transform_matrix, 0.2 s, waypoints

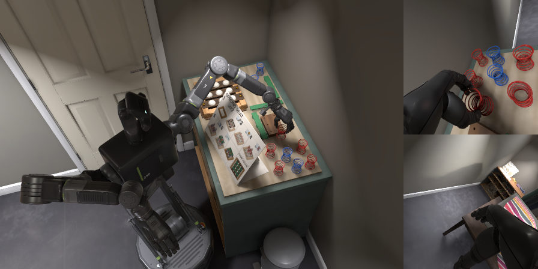R 398 -174 463, 0 0 -100, 100 0 0, 96, tips 15 -12 123, 21 106 124, 4 106 125, -13 107 122, -28 104 102. L 253 697 150, -1 0 -100, -97 -26 1, 40, tips 15 -20 124, 23 -75 125, 6 -75 125, -10 -40 58, -21 -40 53. Base. Camera 871 -322 1607, -49 37 -79, 68 73 -8
right matrix: 0.000 1.000 -0.001 0.398 1.000 0.000 0.001 -0.174 0.001 -0.001 -1.000 0.463; gripper: 0.096; thumb: 0.015 -0.012 0.123; index: 0.021 0.106 0.124; middle: 0.004 0.106 0.125; ring: -0.013 0.107 0.122; little: -0.028 0.104 0.102
left matrix: 0.260 -0.966 -0.008 0.253 -0.966 -0.260 -0.002 0.697 0.000 0.009 -1.000 0.150; gripper: 0.040; thumb: 0.015 -0.020 0.124; index: 0.023 -0.075 0.125; middle: 0.006 -0.075 0.125; ring: -0.010 -0.040 0.058; little: -0.021 -0.040 0.053
base: 0.000 0.000 0.000

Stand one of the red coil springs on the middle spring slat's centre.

right matrix: 0.000 1.000 0.000 0.398 1.000 0.000 0.000 -0.174 0.000 0.000 -1.000 0.463
left matrix: 0.243 -0.969 -0.032 0.213 -0.970 -0.243 -0.009 0.714 0.001 0.033 -0.999 0.189; gripper: 0.025; thumb: 0.016 -0.034 0.121; index: 0.023 -0.067 0.124; middle: 0.006 -0.068 0.123; ring: -0.010 -0.041 0.057; little: -0.021 -0.041 0.052
